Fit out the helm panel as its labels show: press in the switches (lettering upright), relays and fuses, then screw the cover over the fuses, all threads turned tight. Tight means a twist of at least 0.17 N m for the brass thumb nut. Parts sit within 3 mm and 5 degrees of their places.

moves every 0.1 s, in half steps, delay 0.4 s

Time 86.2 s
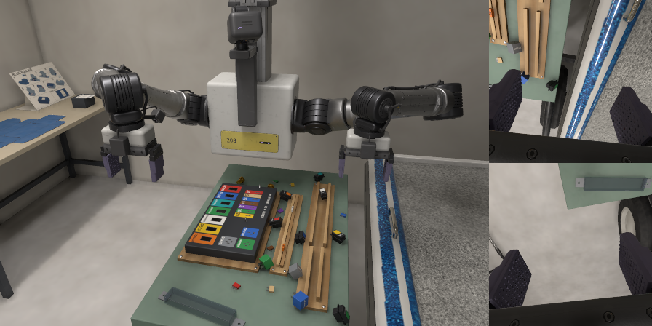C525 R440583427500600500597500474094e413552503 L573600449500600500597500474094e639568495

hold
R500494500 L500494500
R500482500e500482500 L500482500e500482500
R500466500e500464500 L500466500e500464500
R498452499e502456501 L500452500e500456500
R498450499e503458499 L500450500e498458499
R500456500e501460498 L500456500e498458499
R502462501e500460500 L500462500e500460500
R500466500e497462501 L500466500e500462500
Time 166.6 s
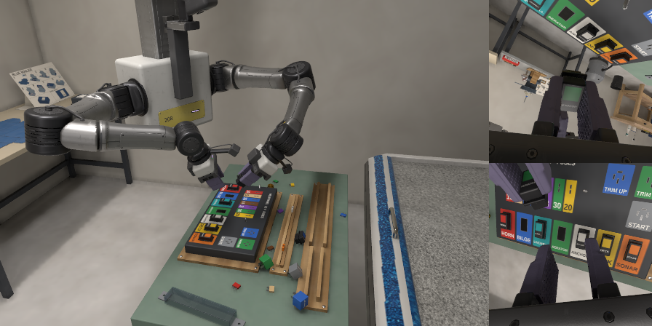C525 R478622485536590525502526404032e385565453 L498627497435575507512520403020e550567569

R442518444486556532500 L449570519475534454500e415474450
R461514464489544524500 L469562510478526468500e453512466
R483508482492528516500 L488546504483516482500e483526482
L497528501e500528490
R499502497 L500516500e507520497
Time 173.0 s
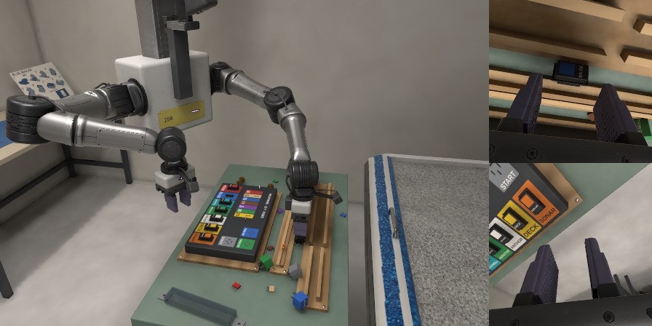C525 R454626461500600500428500430032e375559455 L541658475501600501475501403056e533585552

L500518500
L500512500
hold
hold
L502500501500500500460
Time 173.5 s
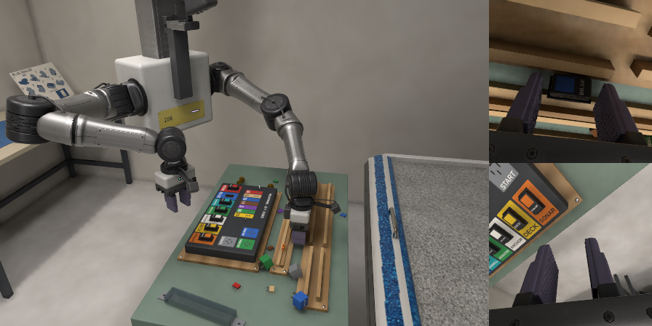C525 R454626461500600500428500430032e375559455 L540666475500600500475501403056e530591551

L502500501499500502460
L500500500499500502460
L500500500500500500460
L498500499500500500460
L498500499500500500490
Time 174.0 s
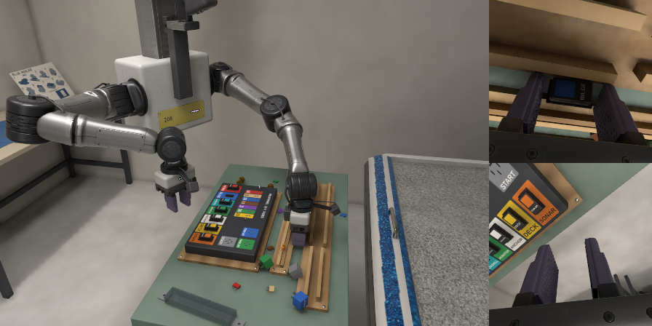C525 R454626461500600500428500430032e375559455 L540667475500600500475501403055e529592551

L500500500500500500490
L500500500500500500490
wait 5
L500486500
L501470503500502500500
L507454514502506501500
L514446533505510503500
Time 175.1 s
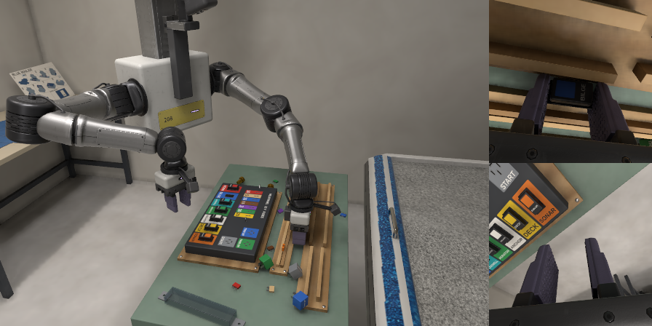C525 R454626462500600500428500430032e375559455 L540667475500600500475500403043e530592551

L528450570506516506500
Re500502500 L539460599506520506500e589438582
L547472616507520507500e584444590
L546482621507520507500e576462598
L546488621506518506500e569472602
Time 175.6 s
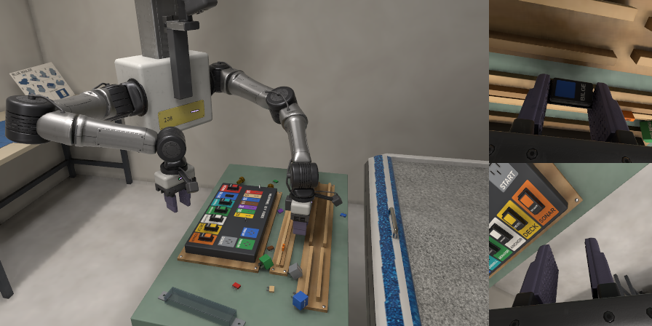C525 R454626461500600500428500430032e375559455 L541658479499600502471501404043e536584555

L547492619506518506500e557476601
L549496620507518507500e548482600
L549500620506518509500
L547504619504518508500
L546508621506518506500
